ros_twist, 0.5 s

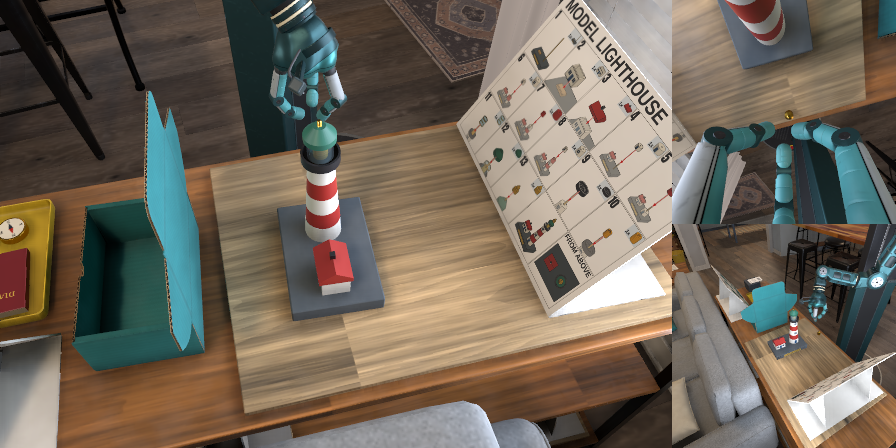R 96 -370 166, 2 1 -100, -95 30 -2, 22, tips 0 -21 150, 17 10 149, -16 9 149. Base. Camera 343 -1026 792, -18 57 -80, 96 29 -1

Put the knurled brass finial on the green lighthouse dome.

twist: {linear: {x: -0.026, y: 0.060, z: -0.154}, angular: {x: -0.01, y: 0.05, z: -0.09}}
gripper: {position: 0.035}
thumb: {thumb_x: 0.000, thumb_y: 0.000, thumb_z: -0.001}
index: {index_x: -0.001, index_y: -0.001, index_z: 0.000}
middle: {middle_x: -0.002, middle_y: 0.000, middle_z: 0.000}
cmd_vel: {linear: {x: 0.000, y: 0.000}, angular: {z: 0.000}}
